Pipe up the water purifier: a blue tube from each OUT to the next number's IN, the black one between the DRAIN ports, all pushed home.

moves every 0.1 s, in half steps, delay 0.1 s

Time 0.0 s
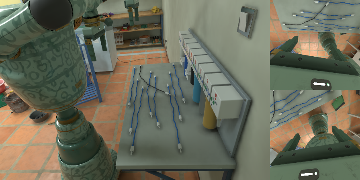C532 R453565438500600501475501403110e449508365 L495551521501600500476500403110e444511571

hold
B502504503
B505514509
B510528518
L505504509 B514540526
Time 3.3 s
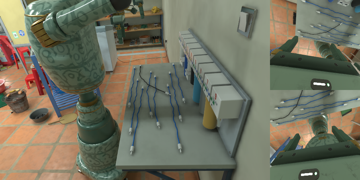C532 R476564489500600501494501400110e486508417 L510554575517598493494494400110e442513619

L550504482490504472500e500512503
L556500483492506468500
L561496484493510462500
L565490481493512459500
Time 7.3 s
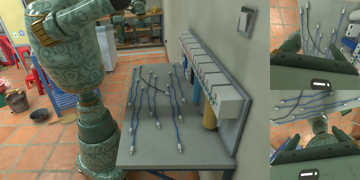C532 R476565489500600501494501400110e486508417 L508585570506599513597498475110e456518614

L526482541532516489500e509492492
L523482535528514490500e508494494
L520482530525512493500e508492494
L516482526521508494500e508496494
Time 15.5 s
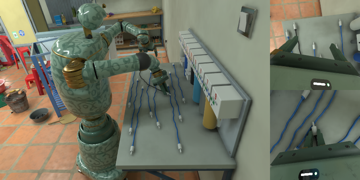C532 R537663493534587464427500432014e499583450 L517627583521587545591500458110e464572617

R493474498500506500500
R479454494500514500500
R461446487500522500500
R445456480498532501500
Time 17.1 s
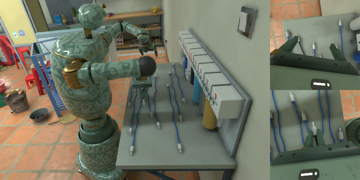C532 R497653460498587451400500504014e504577422 L517627583521587545591500458110e464572617

R495542463498502501500
R496540483
R498532494
R499518498
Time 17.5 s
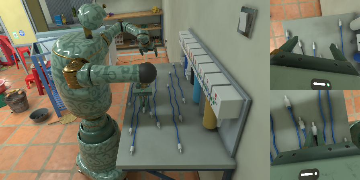C532 R497661453497586450400499506014e503582415 L517627583521587545591500458110e464572617

R500506500
hold
hold
R500502500502500499510 L500500500500500500460
hold
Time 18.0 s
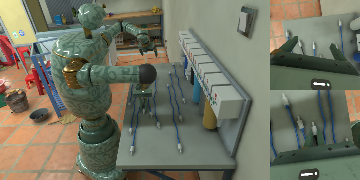C532 R497663453497586450400500506014e503583416 L517627583521587545591500458110e464572617

hold
hold
hold
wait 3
R502496499e499504496 L501502494
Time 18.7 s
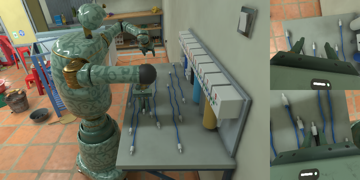C532 R496663453497587450400500506024e503584415 L517627583521587545591500458070e464572617

R502484499500500500500 L506504485500498500500
R503468495 L512510467500494500495
R507450487 L518520446500490500500
R518454465 L524526431500488500476
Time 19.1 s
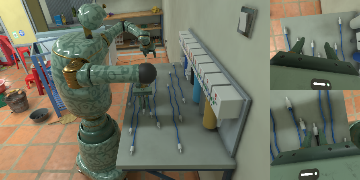C532 R497658452497587450400500506024e503582414 L519629578519587546592500461065e468571614

R534472437 L526528425500488500500
R543490416 L525528423500486500485
R546500411 L526526427500488500500e570498433
R545504412 L526526430500488500495e563498431
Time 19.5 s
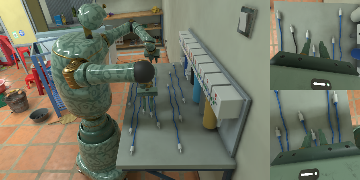C532 R505653438497587451400500506024e500574403 L524635562514587548596501471029e486571602

R546502411 L525526429499488498500
R548500410 L526528425499488498500
R546498411500500500500 L528528423499488498500
R545498412 L528528423500488500500
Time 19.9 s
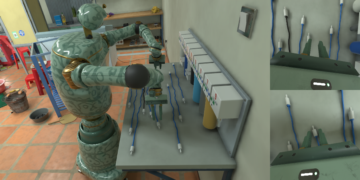C532 R515654419497587451400500506024e494571389 L530641547510586549598500480024e499573586

R546498411e471500454 L528528423500488500500
R546498411 L526528425499488498500
R546500411 L526528425499488498500
R546498417 L525526429499490498500
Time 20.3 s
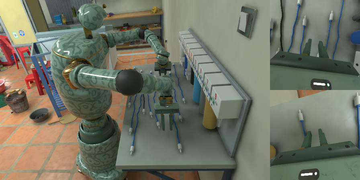C532 R525654399497587451400499506024e488570379 L537648530505586550599501489024e507579569

R541498423 L522524436500492500500
R532498438 L520520448500494500500e508510437
R520500458 L514512466500496497500
R509500480 L507506484
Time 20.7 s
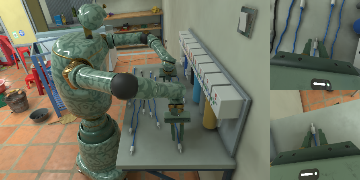C532 R533654384497587451400500506024e484571374 L541653517502586551600501496024e510583552

R503498495 L502502496499498498500
R500498500
hold
hold
hold
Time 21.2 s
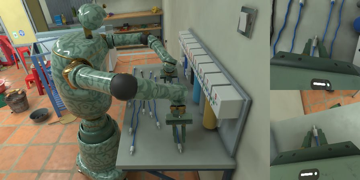C532 R534654382497587451400500506024e484571373 L542653516502586550600500497024e511584550

hold
R498498501
hold
R498498501
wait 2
R501508502498502501500 L502510499
R503520503 L504524499
R503530503 L506534498
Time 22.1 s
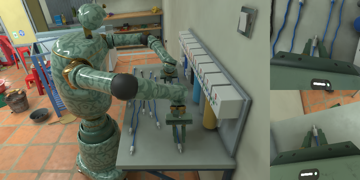C532 R534655383496587450400499507024e484571374 L542655516502586550600500497024e511584550

R501532502 L503534497
R500528500499502498500 L500530500
R498524501 L498524501
R498514501 L498514501
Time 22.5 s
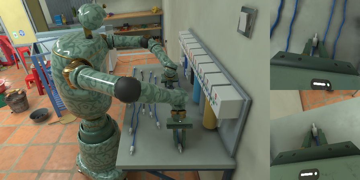C532 R535661383496586450400500507024e486576376 L543661516502586550600500497024e510589548

hold
hold
R500500500500498500475 L500502500498502501476
hold
